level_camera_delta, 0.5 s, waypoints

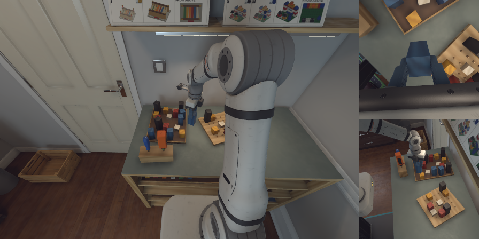R 73 525 547, 0 100 0, 48 0 88, 36. Base. Camera 755, 0 72 69, 100 0 0

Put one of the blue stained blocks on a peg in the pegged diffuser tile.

R625488498499573500492 B500500500
